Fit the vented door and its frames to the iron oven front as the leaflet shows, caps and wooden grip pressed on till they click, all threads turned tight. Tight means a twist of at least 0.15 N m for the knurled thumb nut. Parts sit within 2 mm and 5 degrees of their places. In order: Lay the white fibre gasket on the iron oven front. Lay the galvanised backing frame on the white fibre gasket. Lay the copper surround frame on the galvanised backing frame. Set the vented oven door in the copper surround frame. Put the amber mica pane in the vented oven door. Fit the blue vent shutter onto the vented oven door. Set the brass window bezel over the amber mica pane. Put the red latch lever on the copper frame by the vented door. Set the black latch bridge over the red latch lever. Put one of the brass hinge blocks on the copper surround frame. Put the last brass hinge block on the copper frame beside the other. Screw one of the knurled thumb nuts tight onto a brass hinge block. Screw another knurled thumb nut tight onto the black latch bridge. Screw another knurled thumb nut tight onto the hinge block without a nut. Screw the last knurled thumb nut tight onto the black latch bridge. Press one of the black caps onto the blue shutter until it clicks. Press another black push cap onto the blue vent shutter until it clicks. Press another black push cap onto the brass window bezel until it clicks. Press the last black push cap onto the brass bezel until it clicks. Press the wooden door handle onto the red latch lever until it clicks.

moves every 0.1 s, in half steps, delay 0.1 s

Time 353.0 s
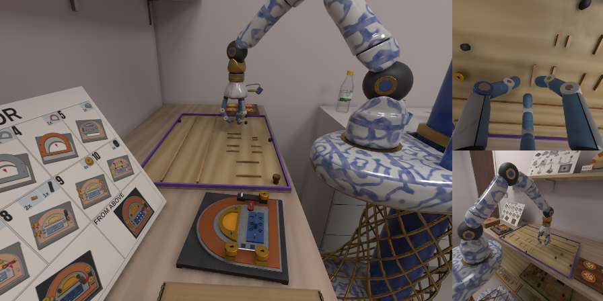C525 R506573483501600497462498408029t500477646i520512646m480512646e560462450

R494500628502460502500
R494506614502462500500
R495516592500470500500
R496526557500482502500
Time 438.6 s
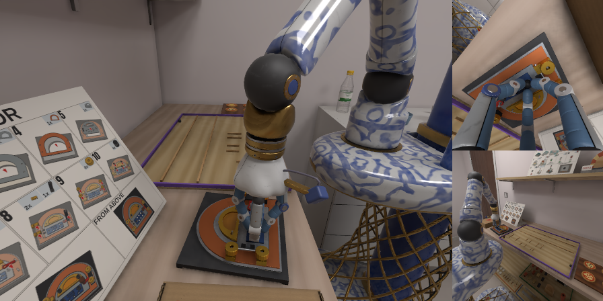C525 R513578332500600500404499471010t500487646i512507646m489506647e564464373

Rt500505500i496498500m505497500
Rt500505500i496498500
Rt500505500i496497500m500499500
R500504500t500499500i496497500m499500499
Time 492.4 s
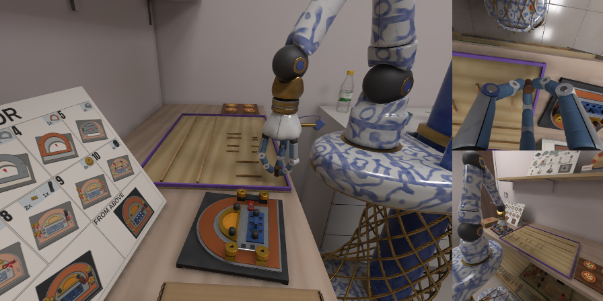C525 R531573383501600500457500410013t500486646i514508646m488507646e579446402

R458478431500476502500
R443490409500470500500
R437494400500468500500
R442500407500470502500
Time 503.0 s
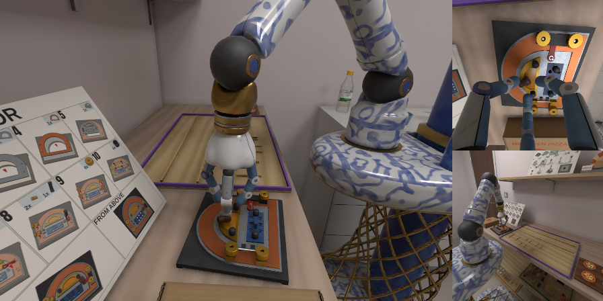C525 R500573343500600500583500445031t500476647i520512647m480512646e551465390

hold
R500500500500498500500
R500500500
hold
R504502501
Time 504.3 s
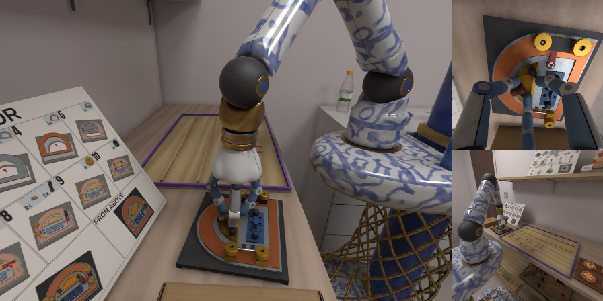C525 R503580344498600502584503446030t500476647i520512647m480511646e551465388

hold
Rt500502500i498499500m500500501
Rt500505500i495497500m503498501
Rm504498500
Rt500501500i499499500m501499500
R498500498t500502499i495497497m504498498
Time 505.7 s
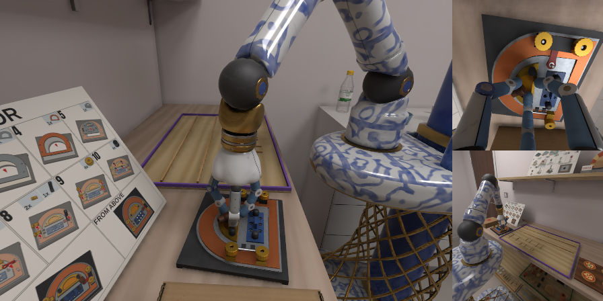C525 R503580344498600502584502446022t500481646i517512646m485509645e551466388

hold
hold
hold
R496498499
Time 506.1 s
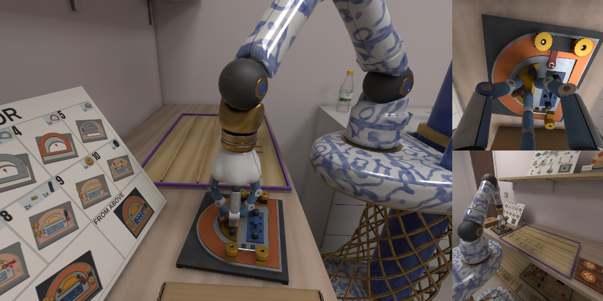C525 R503580344498600502584502446021t500481646i516512646m486509645e551466388

R496496499
R498494500
R498490500
R498482500
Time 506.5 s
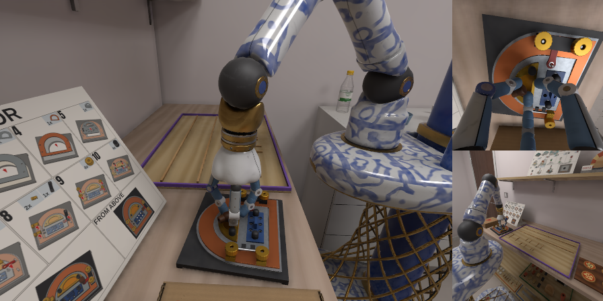C525 R503579344498600502584502446018t500481646i513508644m486509645e551465388

R500476500t500502499i500499500m501498500
R500474500i502501501m500499500
R500476500t500501500
R500486500m501498500
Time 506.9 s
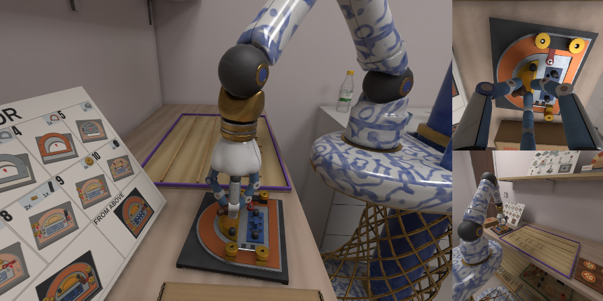C525 R502574344498600501584503446018t500481645i513507644m485510645e553463390

hold
R500500502
Rt500502499i499500500m502498499
R500496502
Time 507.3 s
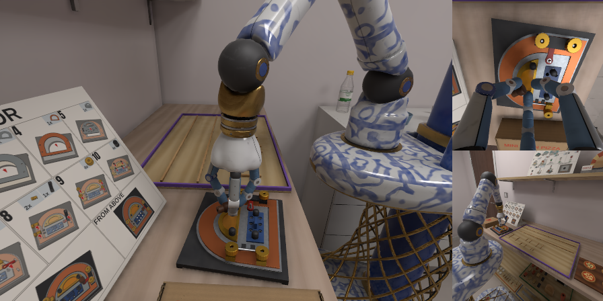C525 R502574344498600501584502446019t500481646i513508645m485510646e553463390

R501482506498506500500
R500468512492514501500
R499470524484528502500
R497484537478540503500
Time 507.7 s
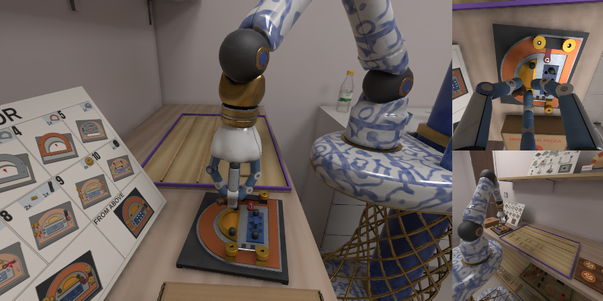C525 R502569346497600496578500438018t500481646i512508644m485510646e556459394

R496494543474548502500
R496496545474550500500
R497496547471550496500
R496496545471548494500
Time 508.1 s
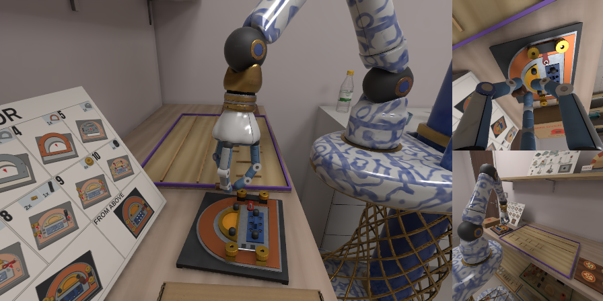C525 R501567355492598480552486415018t500481646i512508644m485510646e560454404

R496498545471548492500
R496498545470548490500
R496498545470546488500
R496498545468546486500
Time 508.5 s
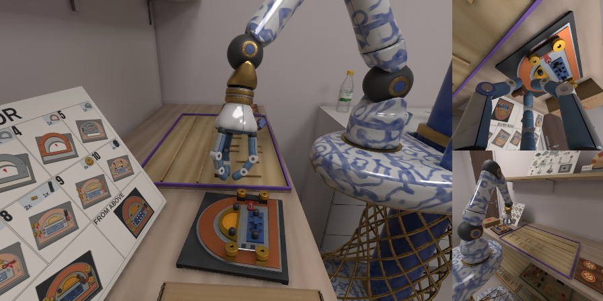C525 R500567364489592463519465408018t500481646i512508644m485510646e561453415

R498498545467546484500
R498500545469544482500e500506557
R496500543469542480500
R496500543467542478500
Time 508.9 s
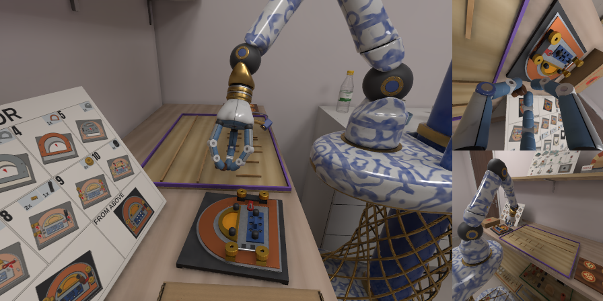C525 R499566372485584447484445418018t500481646i512508644m485510646e561454427

R496498545466540476500
R496498545466538475500
R496498543466538473500
R496498543466536473500
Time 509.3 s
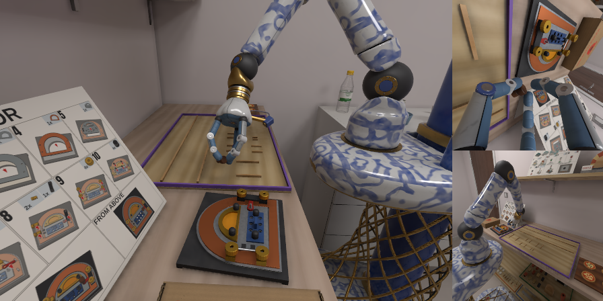C525 R497565381481572433452434442018t500481646i512508644m485510646e561457440

R498498541466534471500
R496498541465532469500
R496500543463530467500
R496502543463528467500
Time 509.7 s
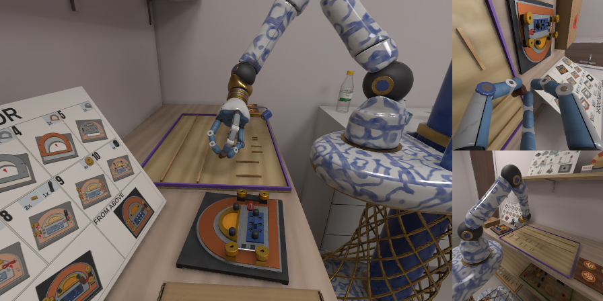C525 R496564390479558421427437473018t500481646i512508644m485510646e560463450

R497512535461524469500
R497524525462518475500
R498538514461512483500
R499544508462508491500
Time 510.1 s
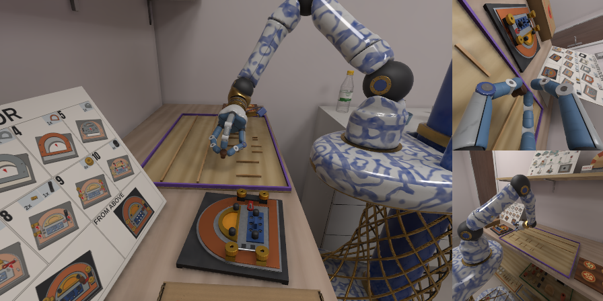C525 R496568395476539411415448500018t500481646i512508644m485510646e556475462

R501544504467504495500
R502538502475502495500
R500522500486502498500
hold
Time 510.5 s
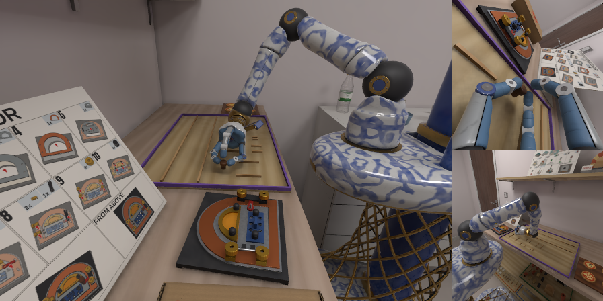C525 R495575396475523406413451512018t500481646i512508644m485510646e552490470

hold
Rt500501500m503498498
R500500498
R497504496
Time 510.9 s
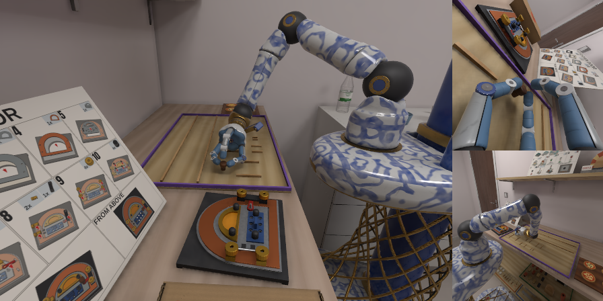C525 R495575396474522406414451512017t500481646i512508644m486510645e552490470

R495506497
R493508497t500502499m501498500
R495508497
R498508498
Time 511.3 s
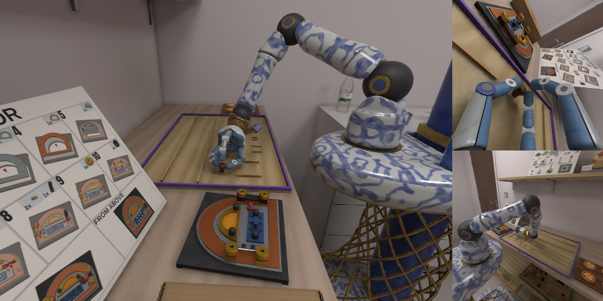C525 R495577395475522406413451512018t500481646i512508644m486510645e550492470

hold
R500504502
hold
R500502500
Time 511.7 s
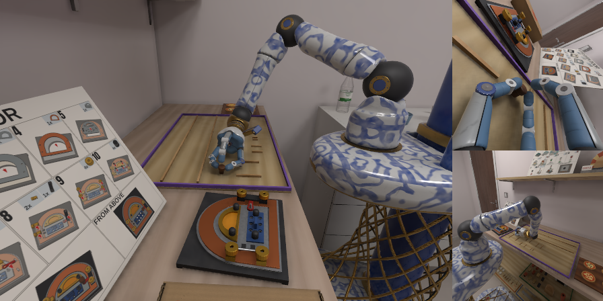C525 R494578395475522406413451512017t500481646i512508644m486510646e550493470

R500502500m501497499
hold
R502502500
R502504500
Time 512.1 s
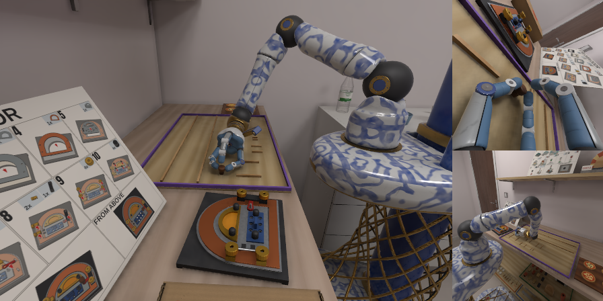C525 R494578395475522406413451512018t500481646i512508644m486510646e550493470

hold
R500502500
R500502500
R500504500
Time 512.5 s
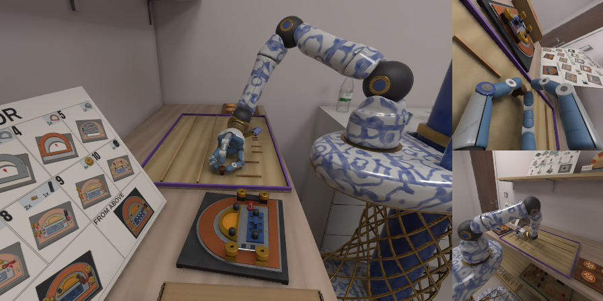C525 R495579395474522406413451512017t500481646i512508644m486510645e550494471

hold
R500502498
hold
hold
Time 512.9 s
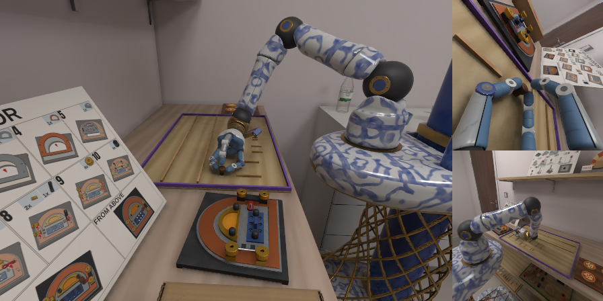C525 R495579395474522406413451512017t500481646i512508644m486510645e550494471

Rm500496499
hold
hold
R500502502
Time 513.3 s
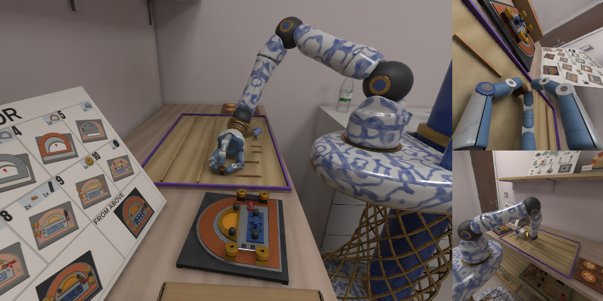C525 R495579395474523406413451512017t500481646i512508644m486510645e550494471

R501502504
R501500504
R501500504
hold
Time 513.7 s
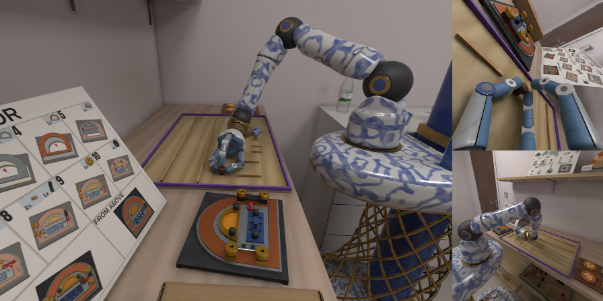C525 R495579395475522406414451512017t500481646i512508644m486509645e550494471

R501500504
hold
hold
hold
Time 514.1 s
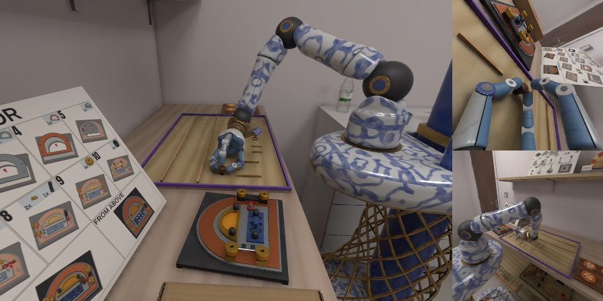C525 R495579396475522406413451512018t500481646i512508644m485509645e550494471

Rt500501500m501498500
Rt500501500m501500500
Rt500499500i501501500m499501500
Rt500498500i502501500m498501500
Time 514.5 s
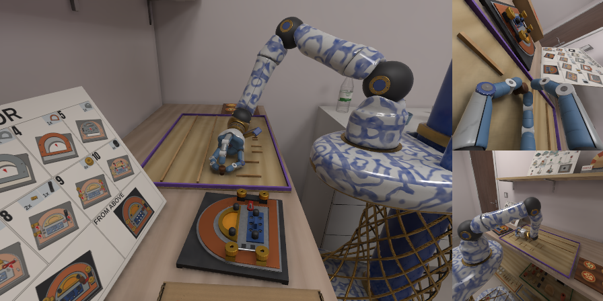C525 R495579396475522406413451512018t500480646i512508645m485510646e550494471

Rt500497500i503502500m497501500
Rt500497500i503502500m497501500
Rt500497500i505503501m496502500
Ri506503501m496502500
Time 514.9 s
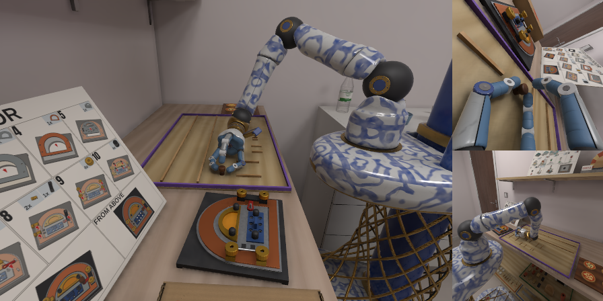C525 R495580396475523406413451512026t500477646i516510645m482511646e550494471

Rt500498501i505503502m496501501
Rt500499500i504502501
Rt500499500
Rm499501500
hold
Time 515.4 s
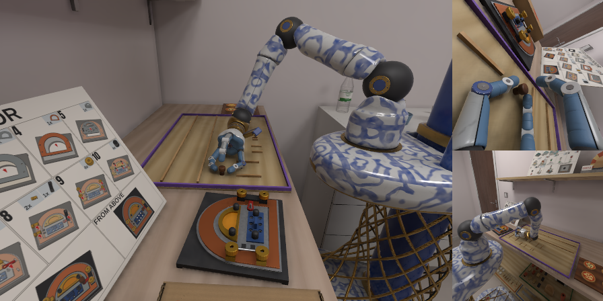C525 R495580396475523406413451512034t500475646i521513646m478512646e550494471

R500498500
R500496500
R502494500
R502490500
R500482500
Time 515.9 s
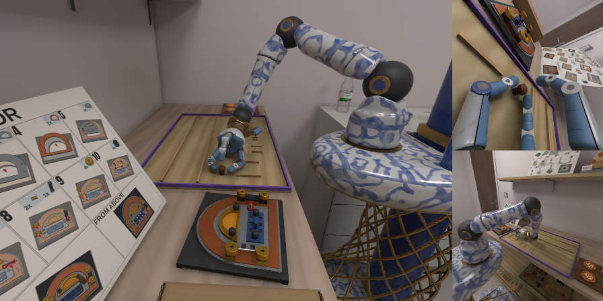C525 R495579396474523406413451512034t500475646i521513646m478513646e551493471

R500476498504500499500
R500472498510500497500
R500476498523500495500
R502486498537500491500
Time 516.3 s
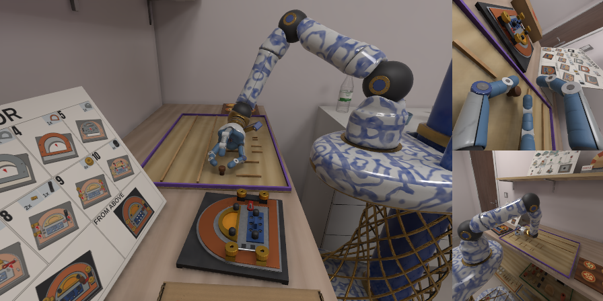C525 R495574396475528407413452509034t500475646i521513646m478513646e553484467

R502494498549500487500
R500498498555500486500
R497496496557500486500
R497496496559502486500
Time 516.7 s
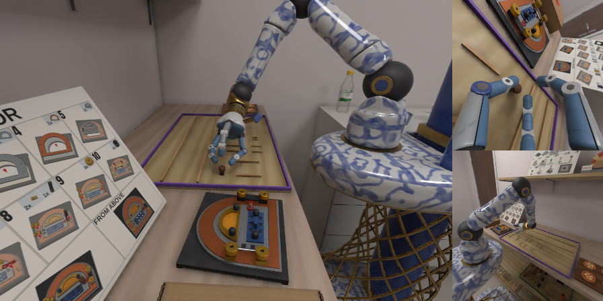C525 R495574396479559422409460494034t500475646i521513646m478513646e555466449

R497494496559502486500
R497496496557502486500
R497496494557502486500
R497496492559502486500
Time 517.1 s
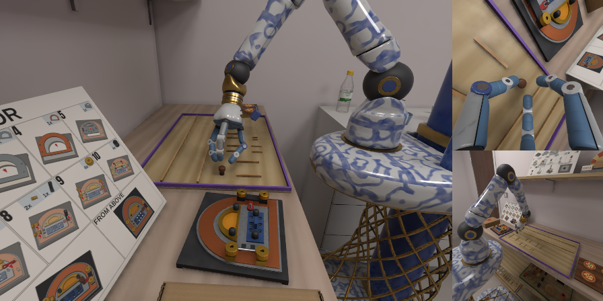C525 R495574396487587452405475481034t500475646i521513646m478513646e558456426

R497498492557500486500
R497500494553500486500
R497500496545502488500
R500500498533502491500
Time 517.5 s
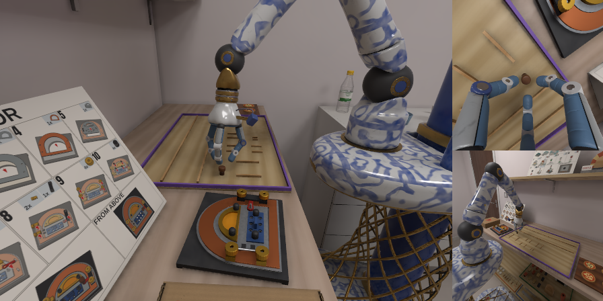C525 R495574395496599488404493474034t500475646i521513646m478513646e558455406

R500502500520500495500
R500502500510500497500
hold
hold
